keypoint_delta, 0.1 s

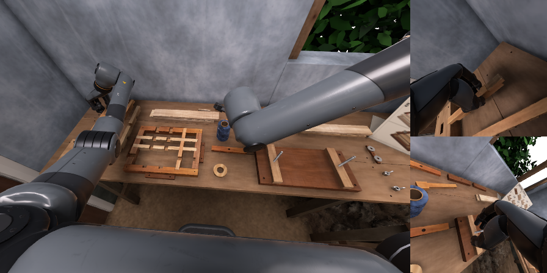R 179 420 288, 12 98 -16, 80 -1 59, 26, tips 17 26 123, 25 68 124, 6 68 125, -13 40 67. L -493 520 538, -3 98 -17, 100 1 -9, 11, tips 16 -32 123, 25 -59 125, 6 -60 124, -13 -40 61. Base. Head 4 54. Camera 582, 0 81 59, 100 0 0

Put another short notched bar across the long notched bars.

R500500500t500500500i500500500m500500500r500500500 L537478501479500497502501504t502483494i499509497m500508496r500500498 B500500500 E500500
